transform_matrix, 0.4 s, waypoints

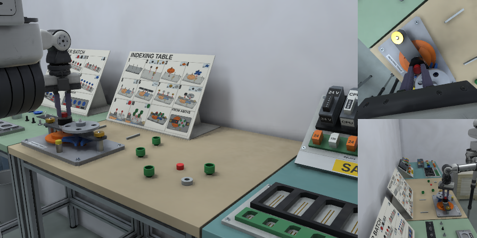R 586 380 104, 0 0 -100, 93 -37 0, 19. Base. Camera -25 -594 368, 75 61 -26, 63 -78 -2
matrix: 0.368 0.930 0.000 0.586 0.930 -0.368 0.004 0.380 0.004 -0.001 -1.000 0.104; gripper: 0.019
base: 0.000 0.000 0.000

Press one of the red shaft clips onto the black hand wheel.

matrix: 0.368 0.930 0.001 0.586 0.930 -0.368 0.003 0.380 0.003 0.000 -1.000 0.095; gripper: 0.010
